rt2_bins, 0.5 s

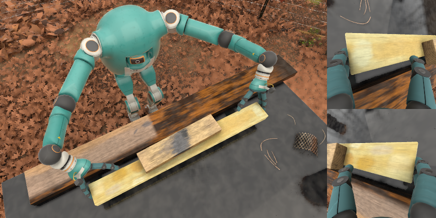R 716 -410 114, 47 45 -76, 22 -89 -39, 126, tips 0 -75 146, 12 79 145, -12 79 145. L 720 331 112, 44 -44 -78, -20 -90 39, 126, tips 0 75 146, 12 -79 145, -12 -79 145. Camera 1013 -264 1008, -46 22 -86, 46 89 -2

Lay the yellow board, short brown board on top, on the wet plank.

0 124 125 130 128 135 127 12 128 128 128 128 128 128 128 128 128 123 131 129 128 137 128 12 128 128 128 128 128 128 128 128 128
